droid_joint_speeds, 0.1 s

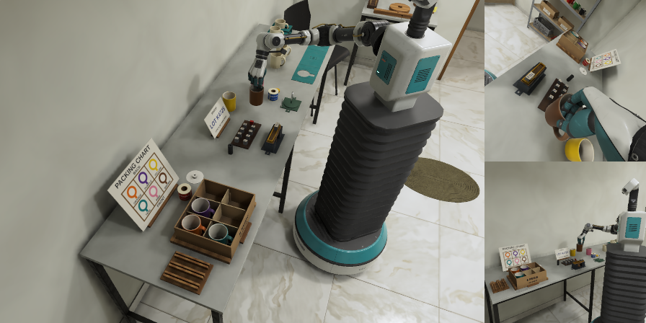R joints 4 63 100 86 -73 -42, 415 -435 196, -4 -4 -100, 65 75 -5, 0, tips 17 37 125, 22 52 122, 5 50 118, -10 40 66, -21 39 60. Torso joints 444. Base. Camera 992 940 1227, -23 -64 -73, -95 32 1

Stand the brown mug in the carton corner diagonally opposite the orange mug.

[0.17, -0.61, 0.28, -1.21, -0.14, 1.38, 1.00, 0.000, 0.000, 0.000, 0.000, 0.000, 0.000, 0.000, 0.000, 0.000, 0.000, 0.000, 0.000, 0.000, 0.000, 0.000, 0.000, 0.000, 0.000, 0.00]
